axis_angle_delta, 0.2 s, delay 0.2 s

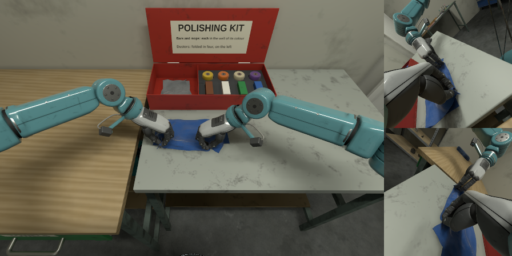R 479 -56 834, 0 2 -100, 12 99 2, 0, tips 15 46 121, 21 54 124, 4 56 124. L 485 104 850, 0 0 -100, 0 100 0, 0, tips 15 -43 122, 21 -56 125, 5 -56 124. Base. Head 0 52. Camera 145 0 1353, 62 0 -78, 0 -100 0

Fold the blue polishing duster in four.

right position: 0.3 0.0 0.8; rotation: -0.77 0.04 0.64 0.8; thumb: 0.2 0.9 -0.3; index: 0.0 -0.9 -0.3; middle: 0.0 -0.1 0.0
left position: 0.2 0.0 0.6; thumb: 0.2 -1.1 -0.4; index: -0.1 1.0 -0.4; middle: 0.0 0.3 -0.1
base: 0.0 0.0 0.0
